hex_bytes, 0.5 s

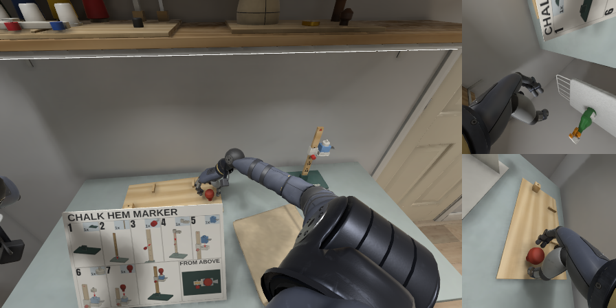R -92 652 545, 0 100 0, -99 0 17, 56, tips 15 11 125, 24 82 125, 7 82 125, -10 40 66, -22 39 59. L -516 327 221, -92 37 -16, -2 -43 -90, 38, tips 15 -20 125, 24 -73 125, 6 -73 125, -10 -40 66, -22 -39 59. Base. Head -49 39. Camera 1455, 0 63 78, 100 0 0

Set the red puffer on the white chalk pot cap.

800800800800800800C828068E17DB7F57677F58007677F08008077EB80A8017F480080080080080080098F800800800800800800800800800800800800800800800800800800800800
